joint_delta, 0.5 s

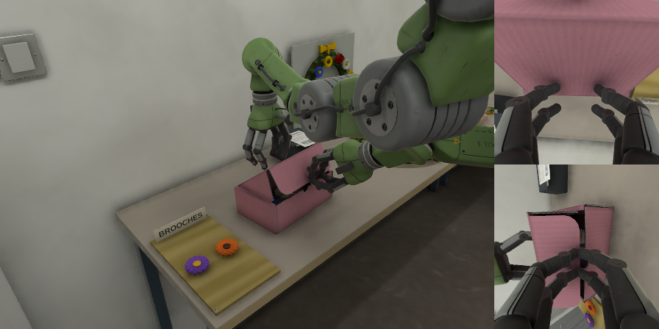R joints -43 -40 39 100 122 68 31, 457 -30 106, 82 3 -57, -57 -3 -82, 0, tips 18 -3 146, 18 8 146, -18 7 147, -18 -5 146. L joints -21 30 30 43 135 128 68, 598 -3 116, 1 -1 -100, -4 100 -1, 49, tips 18 33 147, 18 -32 146, -18 -33 146, -18 33 147. Torso joints 718. Base. Camera -17 548 516, 71 -55 -45, -64 -76 -8

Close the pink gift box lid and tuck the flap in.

R536539495466529465484500t500508496i500485493m500483492r500512494 L499500496498500497500503t500500500i500497502m500500500r500501500 B500500500
